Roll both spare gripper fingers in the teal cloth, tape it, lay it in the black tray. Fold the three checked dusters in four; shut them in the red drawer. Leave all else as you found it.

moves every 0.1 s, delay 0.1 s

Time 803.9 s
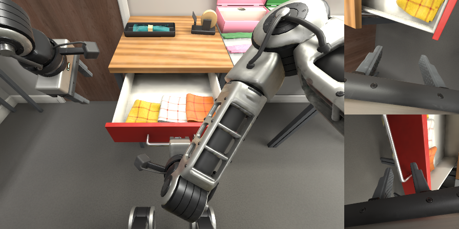C552 R503607304500567574499426567034e542529308 L439572331500591543501543410070e380508269 E500552

R499514506
R499505502500499500500
hold
hold
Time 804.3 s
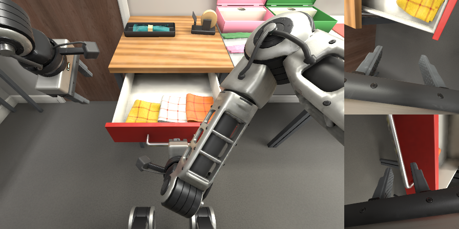C552 R503611306499567574499426567034e542531308 L439572331500590543501543410070e380508269 E500552

hold
R501501502
R501503504
R500504505
R500504504
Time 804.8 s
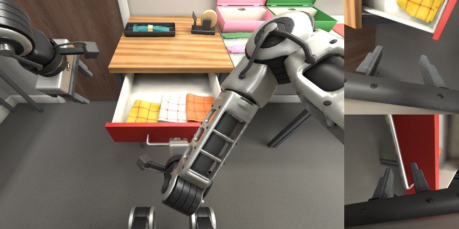C552 R503612307499567574499426567034e542531308 L439572331500590543501543410070e380508269 E500552

R500504504
R500504505
R500503505
R500503504
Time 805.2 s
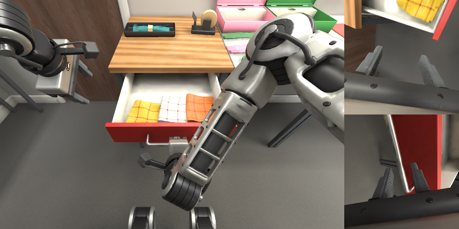C552 R503614309499567574499426567034e543531308 L439572331500590543501543410070e380508269 E500552

R500504504
R500504504500501500500
R500504504
R500503504
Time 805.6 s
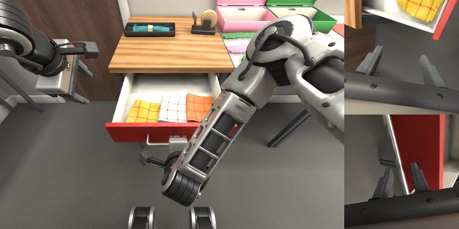C552 R503615311500567574500426567034e543532308 L439572331500590543501543410070e380508269 E500552

hold
R500501501
hold
R500500500
R500500500500500500491
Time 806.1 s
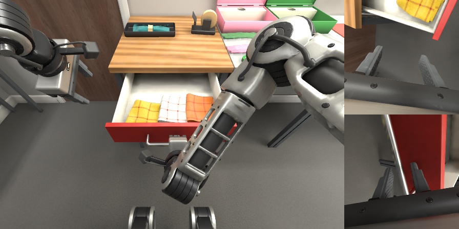C552 R503616311500567574500426567034e543532308 L439572331500590543501543410070e380508269 E500552

hold
R500500500500500500491
hold
R500500500500500500493
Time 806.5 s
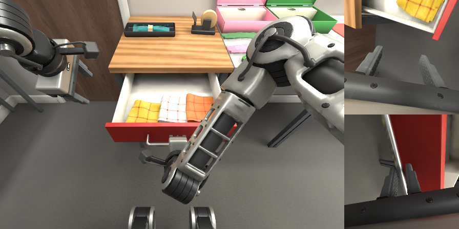C552 R503616311500567574500426567016e543532308 L439572331500590543501543410070e380508269 E500552

hold
R500500500500500500495
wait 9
R500500503
R500500507
R500500512
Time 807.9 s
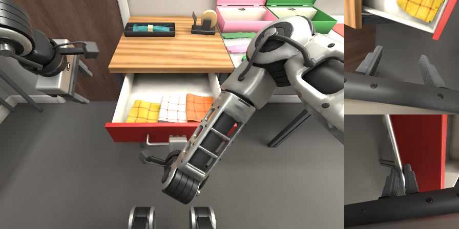C552 R503616312500567574499426567012e543532308 L439572331500590543501543410070e380508269 E500552

R500500515
R499500516
R499500517
R499500517
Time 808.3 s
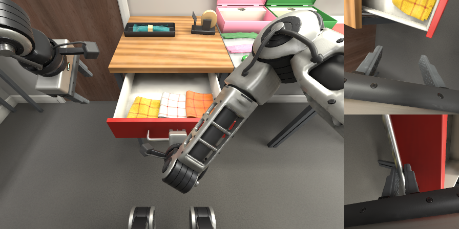C552 R503616317500567574499426567012e545530308 L439572331500590543501543410070e380508269 E500552

R500499517
R499499517
R499499518
R499499518
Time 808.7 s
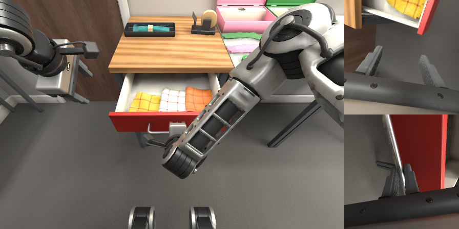C552 R503616324500567574499426567012e548529309 L439572331500590543501543410070e380508269 E500552

R499499517
R499499516
R499499516
R499499517
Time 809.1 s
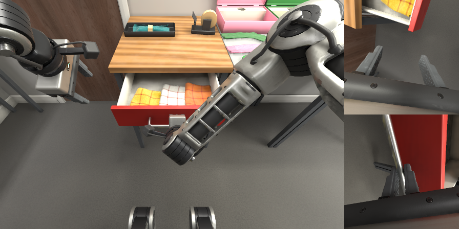C552 R503616332500567574499426567012e550527309 L439572331500590543501543410070e380508269 E500552

R499499517
R499499517
R499499517
R499499517
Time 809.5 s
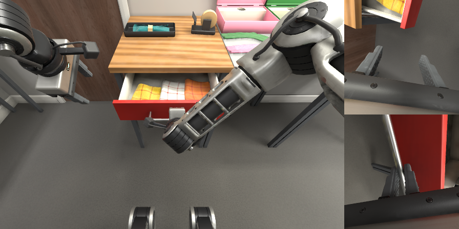C552 R503616338500567574499426567012e551527309 L439572331500590543501543410070e380508269 E500552

R499499517
R499499517501499501500
R499499517
R499499516
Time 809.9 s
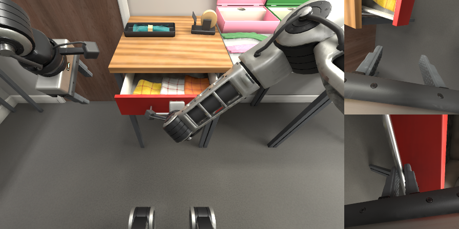C552 R503616345499567574499426567012e552526309 L439572331500590543501543410070e380508269 E500552

R499499516
R499499516
R499499517
R499499516
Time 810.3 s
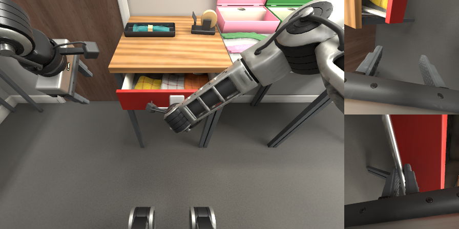C552 R503616352499567574499426567012e553527309 L439572331500590543501543410070e380508269 E500552

R499499516
R499499516
R499499516
R499499516
